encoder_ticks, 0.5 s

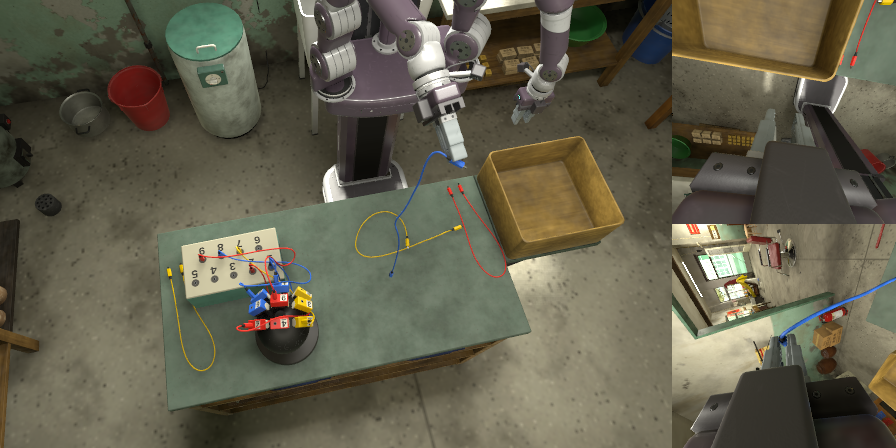R joints -20 7 -16 106 151 -19 -58, 548 -51 692, 90 15 -41, -41 -8 -91, 11. L joints 52 -10 54 114 2 22 -54, 209 373 250, 0 -2 -100, -1 -100 2, 26. Torso joints 844. Base. Camera 974 -369 1446, -40 9 -91, 20 98 1
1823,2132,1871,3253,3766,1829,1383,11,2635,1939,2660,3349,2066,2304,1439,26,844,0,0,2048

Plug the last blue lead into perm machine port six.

1823,2132,1870,3253,3766,1828,1383,0,2635,1939,2660,3349,2066,2304,1439,26,844,0,0,2048
